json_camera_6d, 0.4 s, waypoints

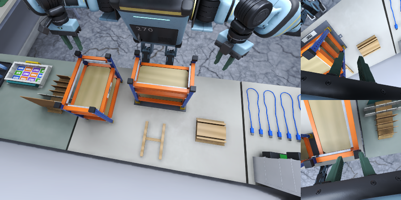R -354 -251 645, 1 52 85, -99 -11 7, 39. L 298 -151 576, 1 52 85, 57 70 -43, 34. Base. Camera 834, -5 -34 -94
{"right": {"position": [-0.354, -0.251, 0.645], "rotation": [-0.127, 0.845, -0.519, -0.992, -0.105, 0.071], "gripper": 0.039}, "left": {"position": [0.298, -0.151, 0.576], "rotation": [0.819, -0.496, 0.289, 0.573, 0.696, -0.432], "gripper": 0.034}, "base": [0.000, 0.000, 0.000]}

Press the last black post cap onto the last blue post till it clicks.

{"right": {"position": [-0.354, -0.250, 0.646], "rotation": [-0.127, 0.846, -0.518, -0.992, -0.106, 0.070], "gripper": 0.039}, "left": {"position": [0.319, -0.155, 0.576], "rotation": [0.793, -0.522, 0.314, 0.609, 0.669, -0.426], "gripper": 0.034}, "base": [0.000, 0.000, 0.000]}
